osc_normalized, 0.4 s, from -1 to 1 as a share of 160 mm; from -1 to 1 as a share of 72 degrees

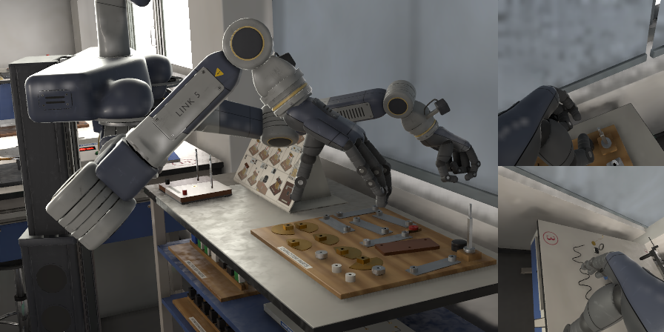R 401 -492 359, 0 0 -100, 97 -26 0, 96, tips 15 -12 123, 21 106 124, 4 106 125, -13 107 122, -28 104 102. L 757 139 183, 12 -27 -95, -90 -43 1, 11, tips 17 -29 107, 18 -66 108, 6 -44 74, -10 -40 66, -21 -39 60. Base. Camera 272 -1492 651, 1 97 -24, 100 -2 -5

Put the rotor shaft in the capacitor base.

[0.000, 0.000, 0.000, 0.000, 0.000, 0.000, -1.00, 0.000, 0.000, 0.000, 0.000, 0.000, 0.000, 0.000, 0.000, 0.000, 0.000, 0.000, 0.000, 0.000, 0.000, 0.000, 0.043, -0.025, -0.201, 0.000, -0.001, 0.008, 0.77, 0.000, 0.000, 0.000, 0.000, 0.000, 0.000, 0.000, 0.000, 0.000, 0.000, 0.000, 0.000, 0.000, 0.000, 0.000, 0.000, 0.000, 0.000]
